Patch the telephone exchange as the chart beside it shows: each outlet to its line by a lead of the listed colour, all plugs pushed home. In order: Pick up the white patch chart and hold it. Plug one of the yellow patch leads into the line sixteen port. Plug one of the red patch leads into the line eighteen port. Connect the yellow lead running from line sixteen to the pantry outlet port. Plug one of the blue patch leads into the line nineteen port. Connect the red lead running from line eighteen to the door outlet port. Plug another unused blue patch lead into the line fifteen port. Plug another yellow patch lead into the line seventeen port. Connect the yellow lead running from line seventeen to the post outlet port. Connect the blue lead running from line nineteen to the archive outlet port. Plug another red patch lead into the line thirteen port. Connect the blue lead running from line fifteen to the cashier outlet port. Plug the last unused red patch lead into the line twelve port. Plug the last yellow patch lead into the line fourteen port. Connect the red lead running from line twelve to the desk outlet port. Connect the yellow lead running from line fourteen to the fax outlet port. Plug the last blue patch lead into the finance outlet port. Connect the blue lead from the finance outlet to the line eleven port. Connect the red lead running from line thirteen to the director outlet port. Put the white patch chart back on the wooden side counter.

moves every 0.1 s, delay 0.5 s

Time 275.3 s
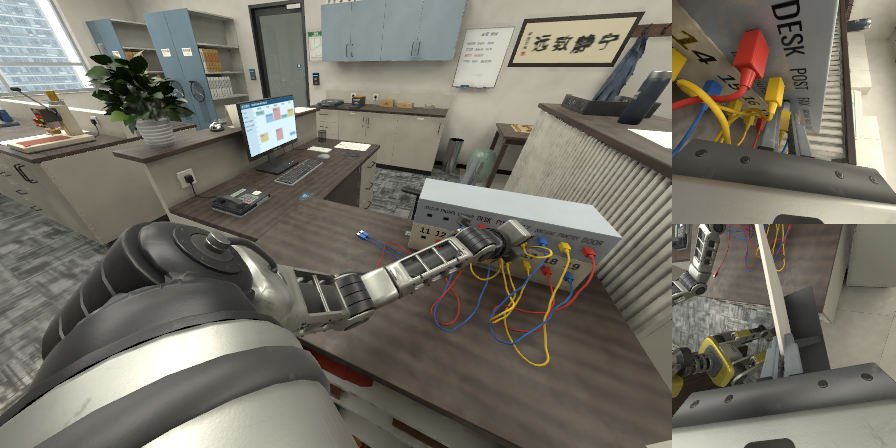C535 R631547222470581550594534500004e595514146 L620592361587528540537409482012e506588314 E555535

L500500500495501491500
L500500500495501490500
L500499500495501490500
L500500500495501490500
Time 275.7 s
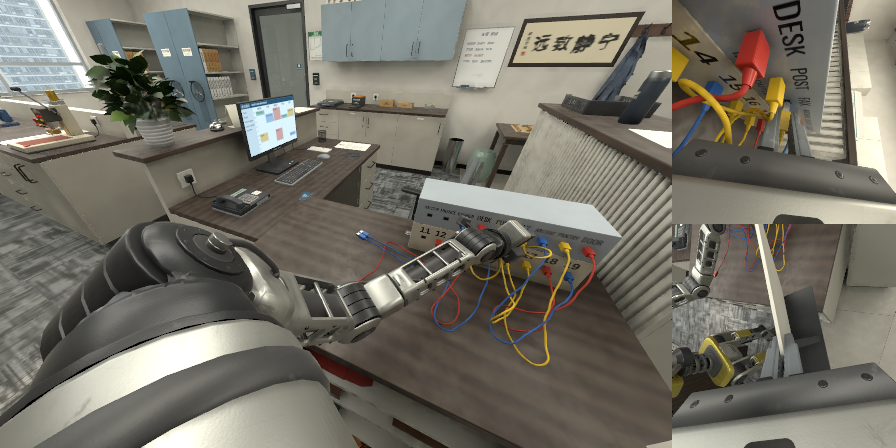C535 R631546222470581550594535500004e595514146 L620592361587528541537409482012e507590309 E555535

L500500500495501490500
L500500500495501490500
L500500499495501490500
L500499499495501490500
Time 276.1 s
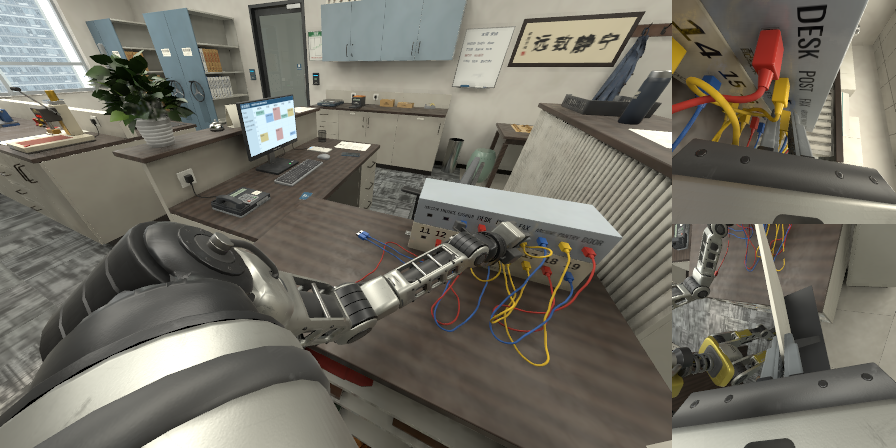C535 R631546222470581550594535500004e595514146 L620592361590519538526404487012e506591310 E555535

L499499500495501490500
L499500501497501494500
hold
hold
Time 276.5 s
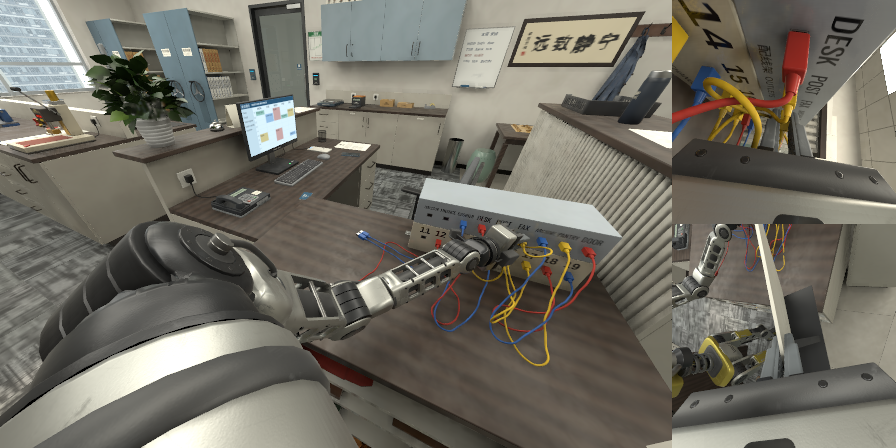C535 R631546222470581550594535500004e595514146 L620592361593508536510401495012e504591311 E555535

L500499499
hold
hold
hold
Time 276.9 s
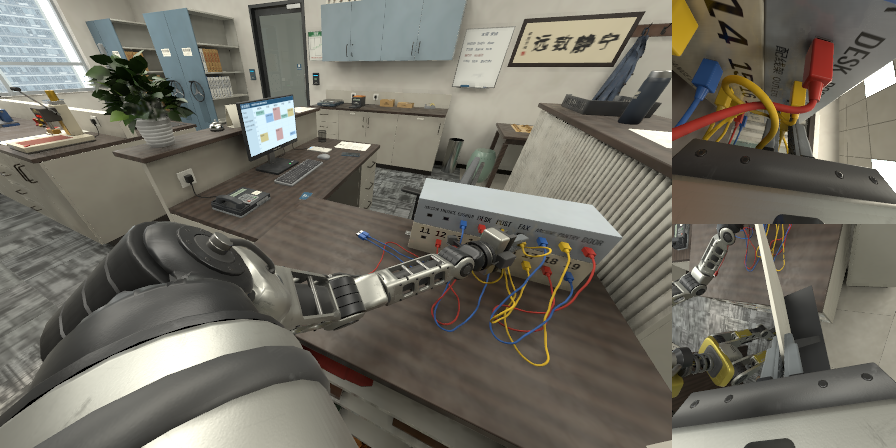C535 R631547222470582550594535500004e595514146 L620592361594500534499400501012e502590315 E555535

L501498501499500499500
L501497501499500498500
hold
L500500500
hold
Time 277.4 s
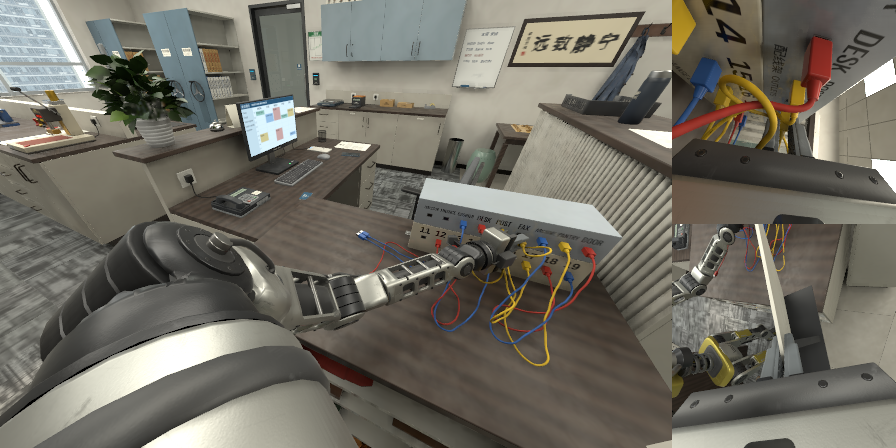C535 R631547222470581550594535500004e595514146 L620591361594500534499400500012e502590315 E555535

hold
L501499501
L502499503
L502500505
L502500506
L503500507
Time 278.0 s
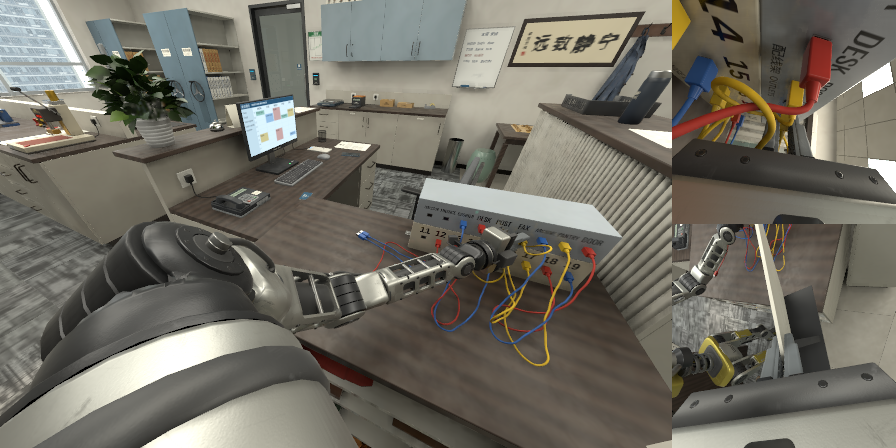C535 R631547222470581550594535500004e595514146 L621591361594498534498400501012e502590315 E555535

L503499507
L503499507
L503499508
R501499501 L504499510
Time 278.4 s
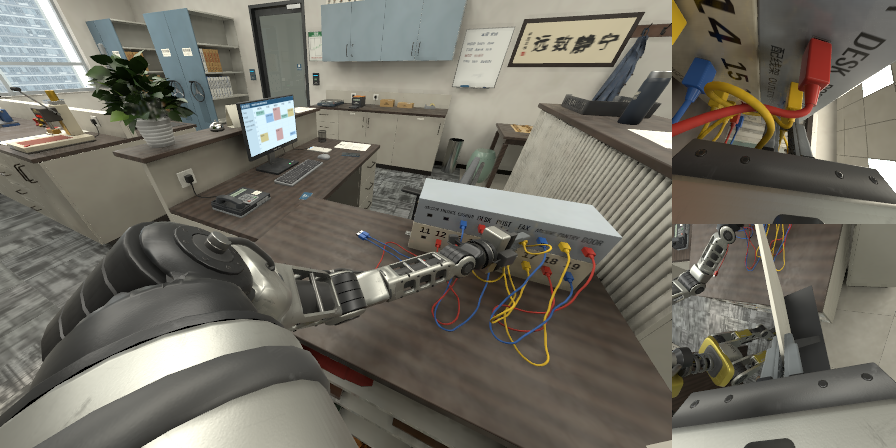C535 R631546222470581550594534500004e595514146 L621591362594498534498400501012e503588317 E555535

L504499511
L500501500500500500500
hold
L500500499
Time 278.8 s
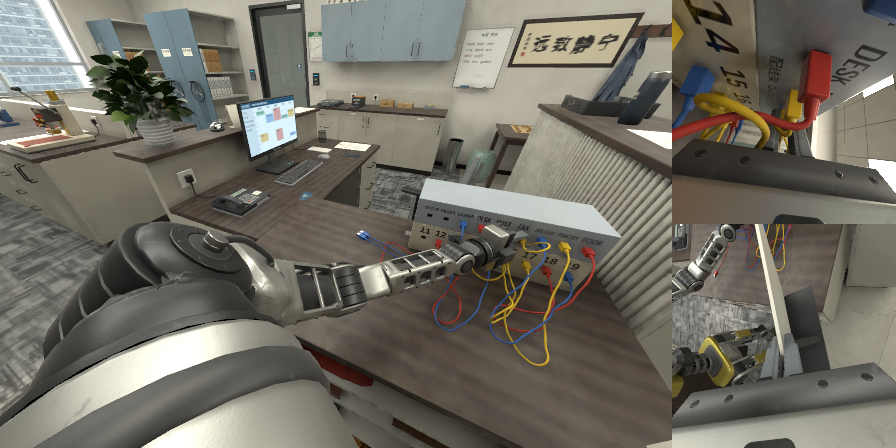C535 R631546222470581550594534500004e595514147 L622591364594498534498400501012e503586319 E555535

hold
hold
hold
hold
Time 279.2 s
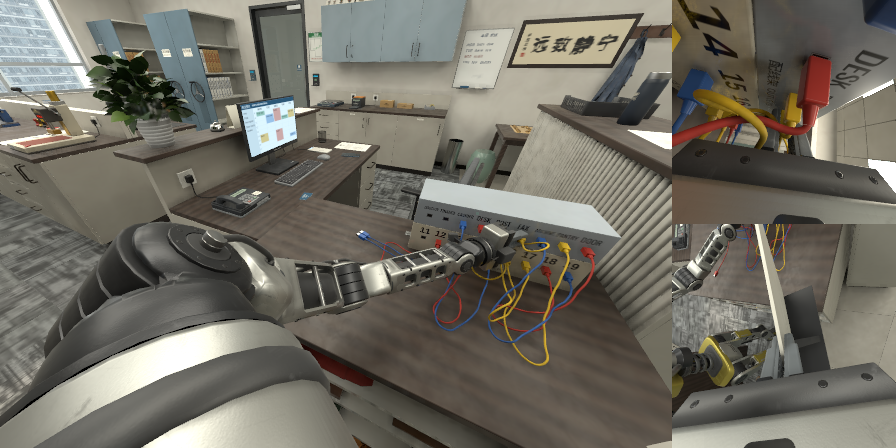C535 R631547222470581550594535500004e595514147 L622591364594498535498400501012e503586319 E555535

L500500499500500500510
L500500499500500500506
hold
L500499500
hold
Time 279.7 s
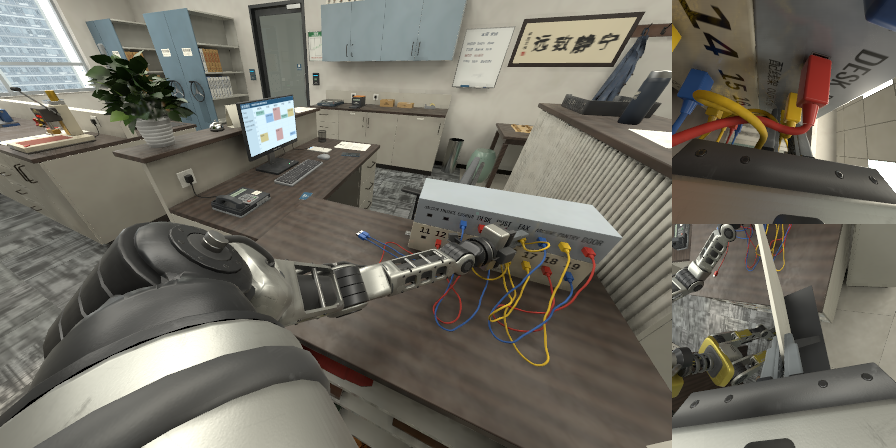C535 R631547222470581550594535500004e595514146 L622591364594498535498400501012e503586318 E555535

L499499497
L498499495
L498499496
hold
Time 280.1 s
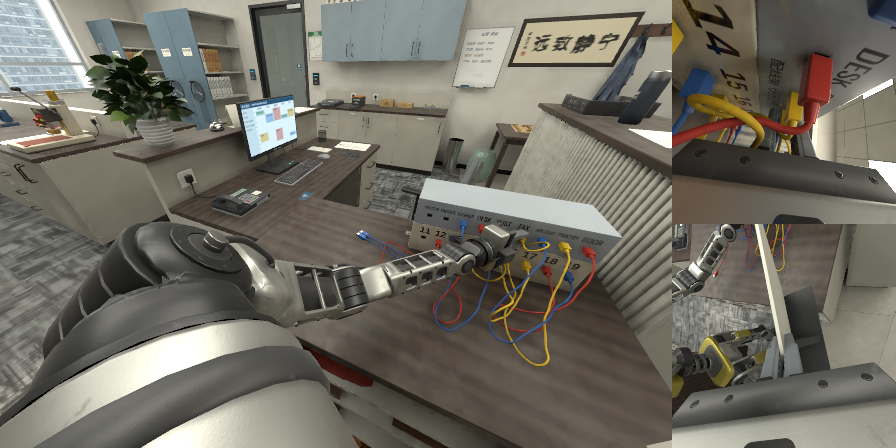C535 R631546222470581550594535500004e595514146 L622591364594499535498400501018e504587318 E555535

hold
L500500500500500500482
hold
hold
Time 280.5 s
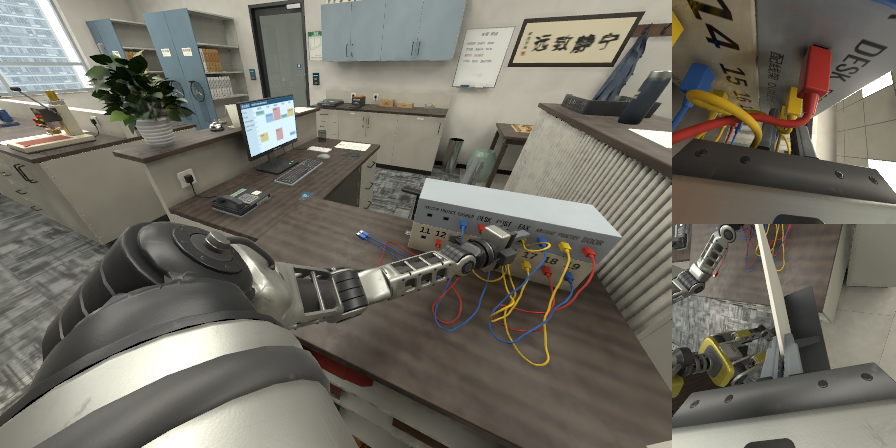C535 R631546222470581550594535500004e595514146 L621591363594498535498400501018e503588317 E555535

hold
hold
hold
hold
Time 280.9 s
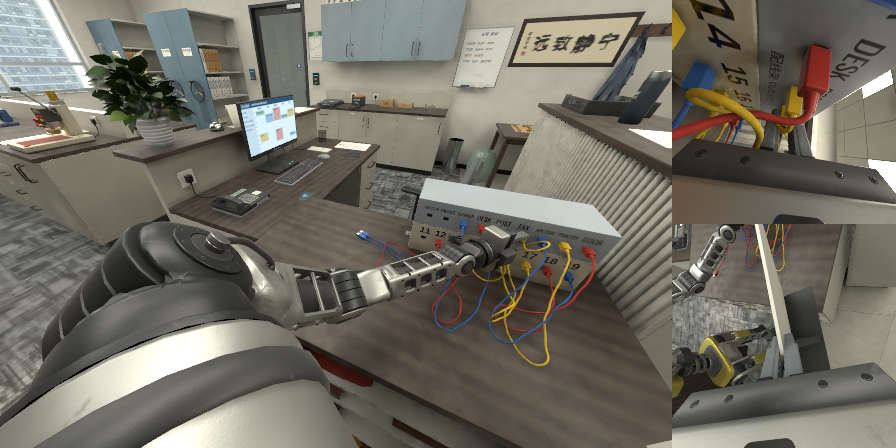C535 R631546222470581550594535500004e595514146 L621591363594498535498400501012e503588316 E555535

hold
L500500501
L501500503
L502500505
L503500508
L503500509
L504500510
L504500511
hold
L501502502500500500500
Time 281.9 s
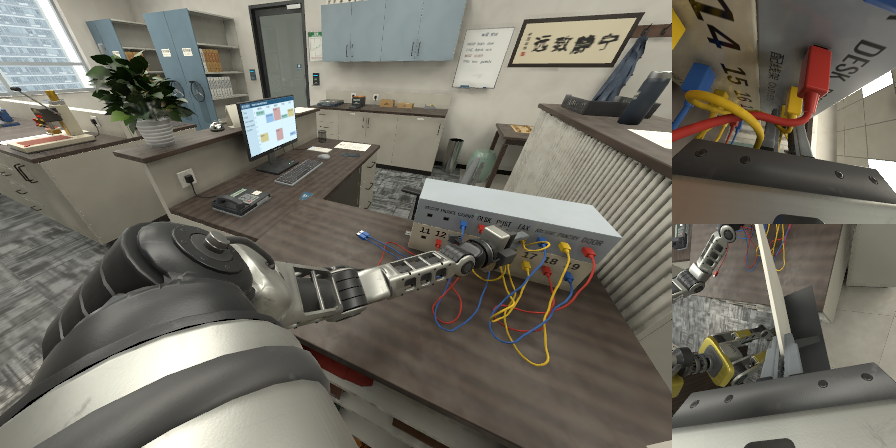C535 R631546222470581550594534500004e595514147 L622591363594498534498400501012e503587318 E555535

L501501502500499500500
hold
hold
hold
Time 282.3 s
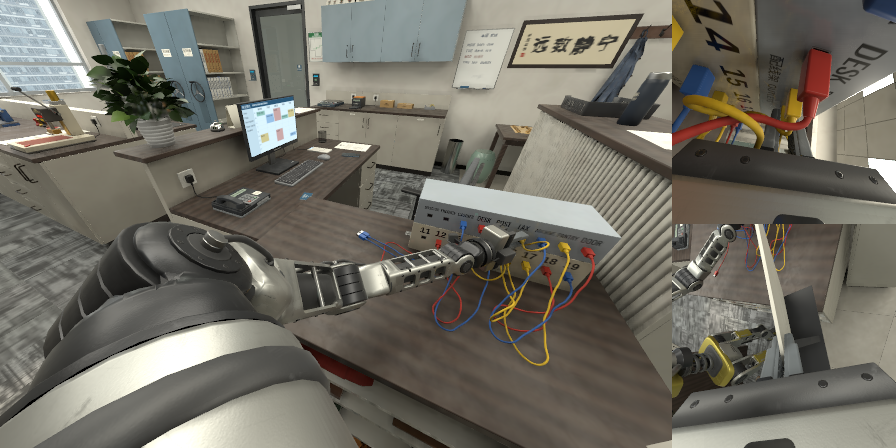C535 R631546222470581550594534500004e596514147 L622591364594498533498400501012e503586320 E555535

hold
L501500503
L501500503499499500510
L501500503500499500506
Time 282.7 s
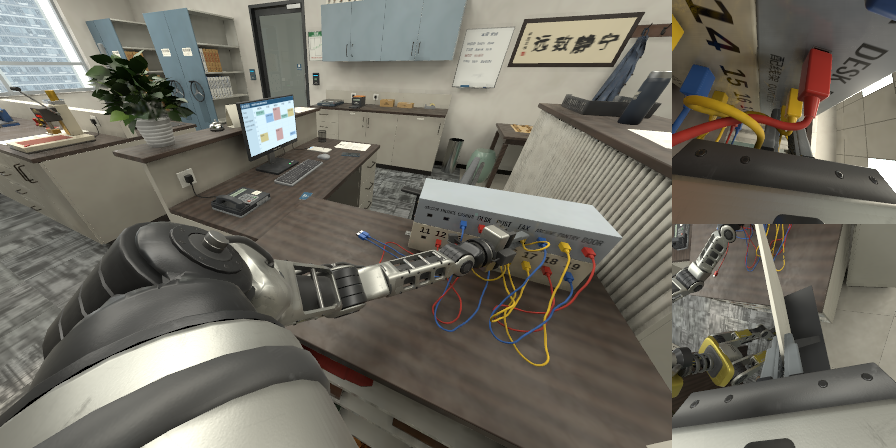C535 R631546222470581550594534500004e595514146 L622591363594498534497400501012e503587319 E555535

hold
L500499500500500500500
L499499500
L493500497
L486500493
L477501488
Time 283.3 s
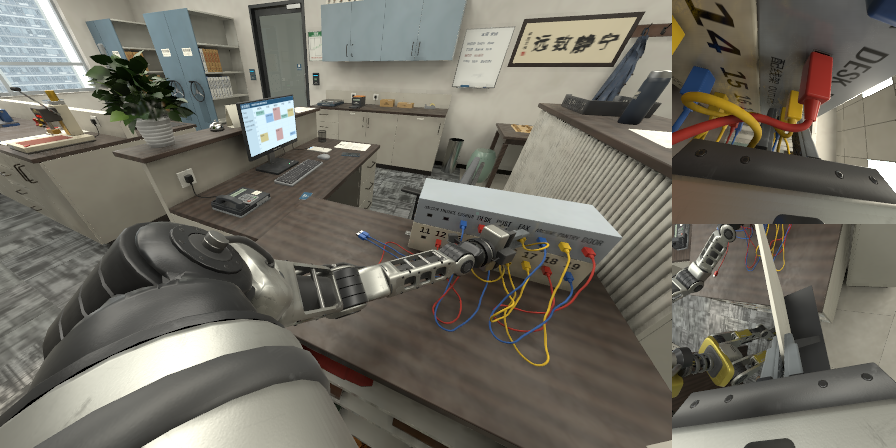C535 R631547222470581550594535500004e595514146 L622591364594498535498400501019e503587318 E555535

L469499486
L464496488
L462491490
L458486492
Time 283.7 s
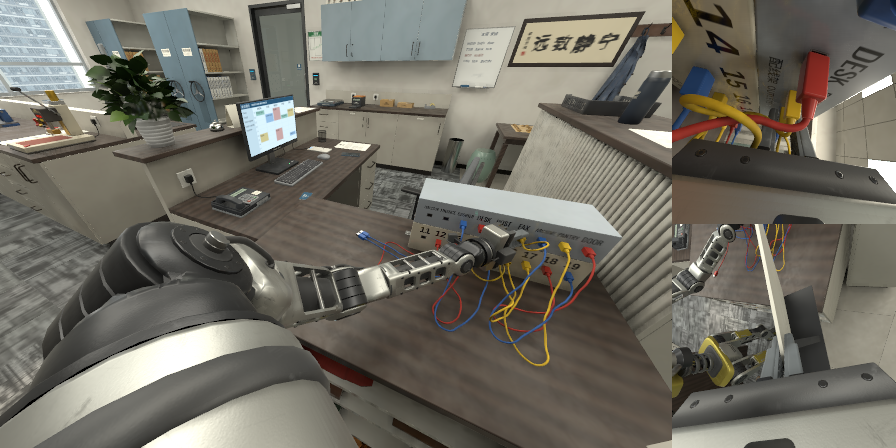C535 R631547222470581550594535500004e595514146 L620591363594498535497400501018e502588317 E555535

L453482493
L450482495
L450485499499500501500
L453493508497498507500e464498501
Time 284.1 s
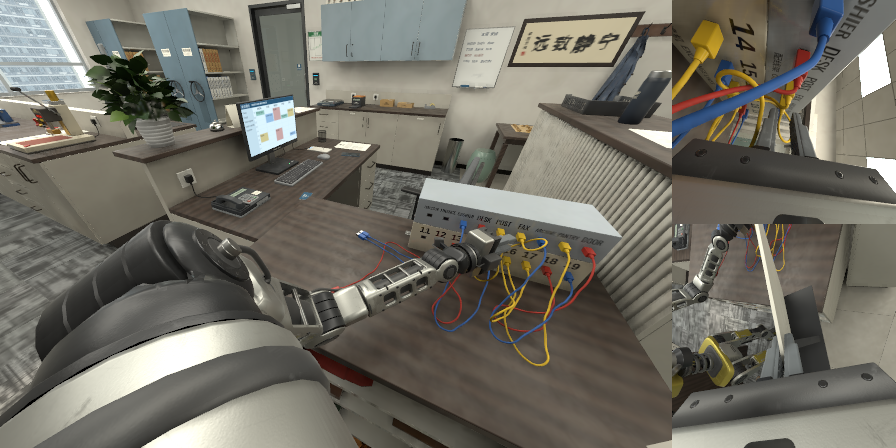C535 R631546222470581550594535500004e595514146 L608590358594498535498400501018e490598310 E555535

L458502517494495514500e476496504
L467510521492493520500
L474515523491492522500
L478517524490492523500
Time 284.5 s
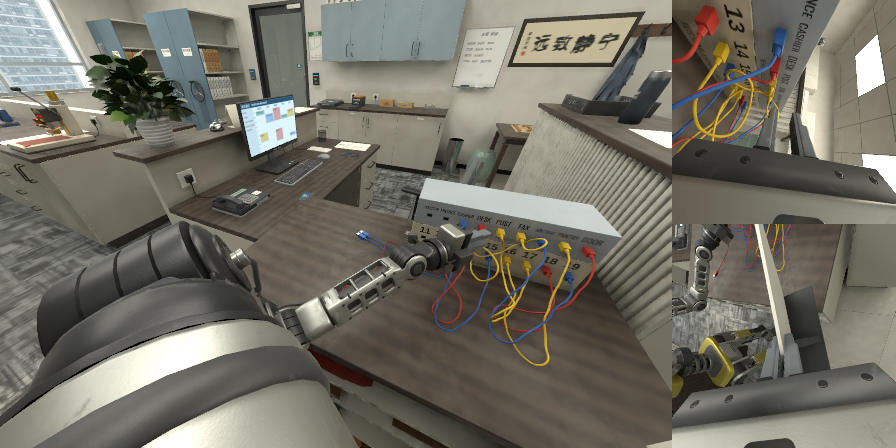C535 R631546222470581550594535500004e595514146 L587583355594499535498400501018e473603305 E555535

L479518524490491524500
L478518525491491524500
L477519525491492523500
L476518524490492523500
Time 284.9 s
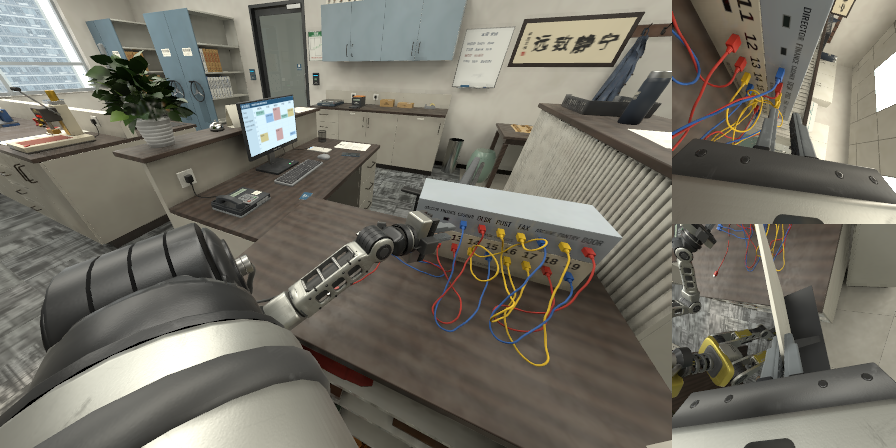C535 R631547222470582550594534500004e595514146 L569584361590520540517402509018e462602306 E555535

L476517524490492523500
L475515523491492524500
L475514522491492524500
L475512519491491523500
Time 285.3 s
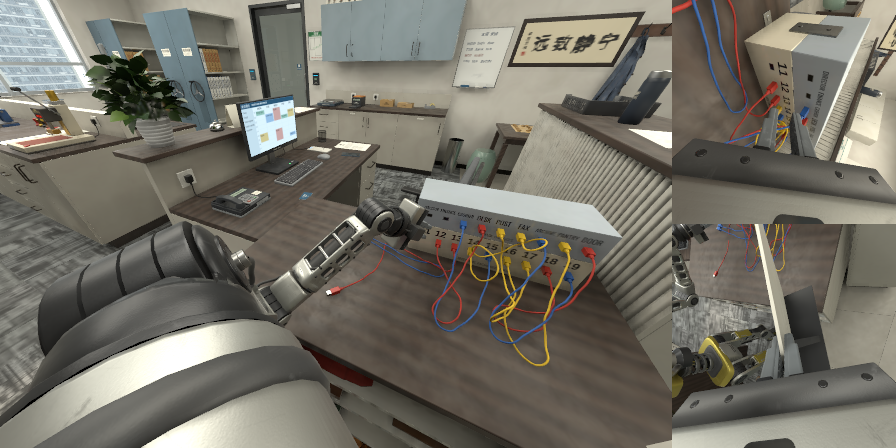C535 R631547222470581550594535500004e595514146 L560592371571555545548416527018e466597316 E555535

L476511516491491523500
L478511514491492523500
L480513513491493522500
L483523515493494518500
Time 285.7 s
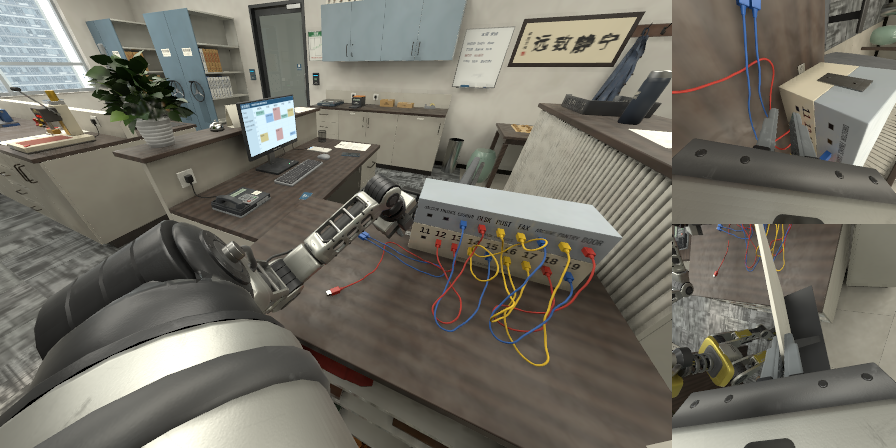C535 R631547222470581550594535500004e595514146 L549599382541581542569443544018e472589326 E555535

L488532516495495513500
L494529511497497508500
L499519504499499504500
L501510500
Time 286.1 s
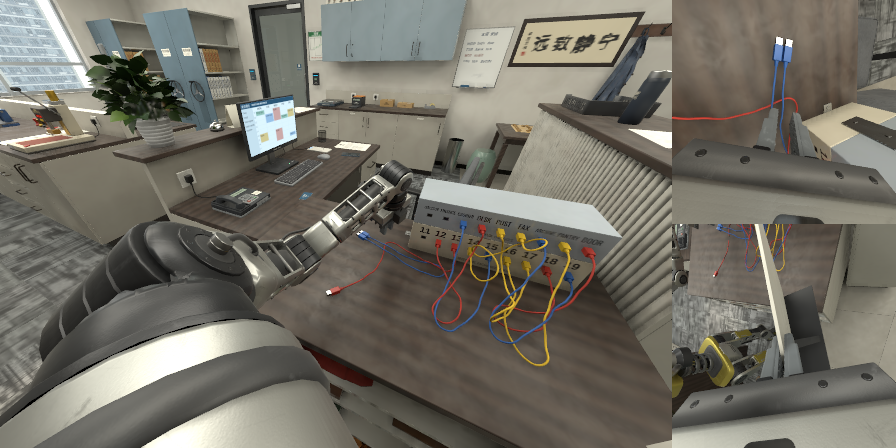C535 R631547222470581550594535500004e595514146 L538605390504595532577476560018e481580334 E555535

L501504500500500500500
L500502500
hold
hold
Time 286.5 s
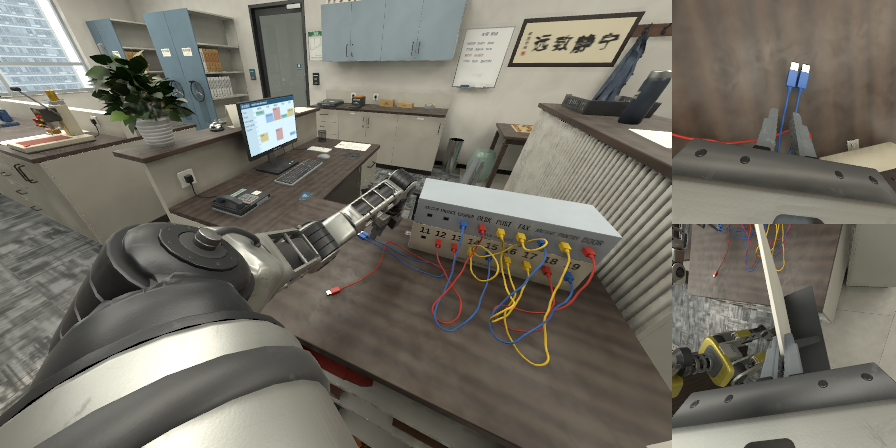C535 R631547222470582550594535500004e595514146 L533616396481595523575499567018e490574335 E555535

hold
hold
hold
hold
